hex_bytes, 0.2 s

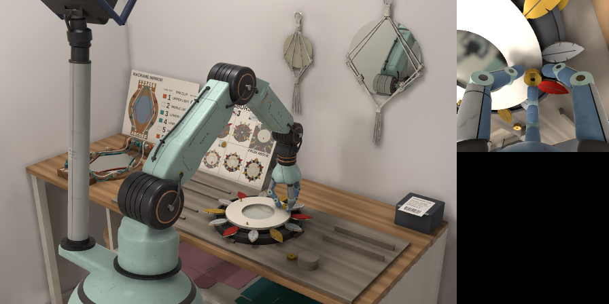R 174 881 1682, 0 100 0, 95 0 -32, 31, tips 0 -23 147, 21 12 147, -20 11 147. Base. Camera 950, -1 38 92, 100 2 0

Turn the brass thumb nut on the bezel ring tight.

8008008007FE7EA315C80800800800800800800800800800800800800
